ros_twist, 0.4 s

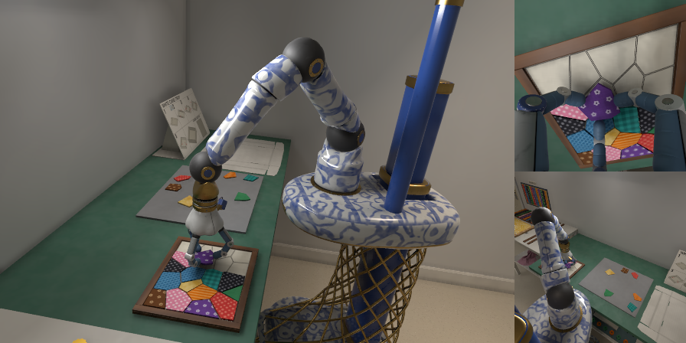R 465 228 27, -1 2 -100, -51 86 2, 44, tips 0 -31 133, 26 14 132, -26 14 132. Base. Camera 458 964 594, -14 -91 -40, -99 11 9

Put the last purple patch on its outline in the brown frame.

twist: {linear: {x: -0.008, y: -0.002, z: -0.023}, angular: {x: -0.01, y: 0.01, z: -0.10}}
gripper: {position: 0.030}
thumb: {thumb_x: 0.000, thumb_y: 0.000, thumb_z: 0.000}
index: {index_x: 0.000, index_y: 0.000, index_z: 0.000}
middle: {middle_x: 0.000, middle_y: 0.000, middle_z: 0.000}
cmd_vel: {linear: {x: 0.000, y: 0.000}, angular: {z: 0.000}}
